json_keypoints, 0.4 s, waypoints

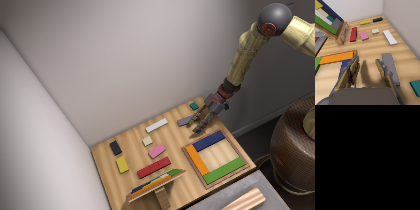R 506 -293 56, 77 14 -63, 6 -99 -15, 55. Base. Camera 760 414 1239, -8 -61 -79, -94 31 -14
{"arm": {"points": [414.4, -309.7, 131.5, 504.1, -255.7, 61.9, 508.9, -329.9, 51.0]}, "base": [0.0, 0.0, 0.000]}

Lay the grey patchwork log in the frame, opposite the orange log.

{"arm": {"points": [418.4, -381.5, 133.3, 508.3, -332.8, 60.1, 508.8, -407.2, 49.8]}, "base": [-0.1, 0.0, 0.000]}
